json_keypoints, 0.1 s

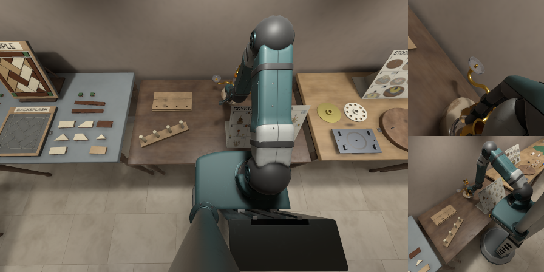R 572 22 162, 7 -9 -99, 99 14 6, 17, tips 13 26 124, 21 55 125, 9 62 125. Base. Head 0 69. Camera -4 173 988, 36 0 -93, 0 -100 0
{"arm": {"points": [563.1, 32.2, 281.3, 553.1, 19.0, 161.0, 590.0, 24.3, 163.2], "thumb": [13.0, 26.0, 124.1], "index": [20.5, 54.8, 124.7], "middle": [9.1, 62.0, 125.3]}, "base": [0.0, 0.0, 0.000], "head": [0.000, 1.200]}

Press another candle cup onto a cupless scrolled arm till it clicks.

{"arm": {"points": [563.4, 31.0, 280.3, 551.5, 17.5, 159.9, 591.4, 23.0, 162.1], "thumb": [14.0, 24.0, 124.1], "index": [21.5, 58.8, 124.7], "middle": [6.1, 65.0, 125.3]}, "head": [0.000, 1.198]}
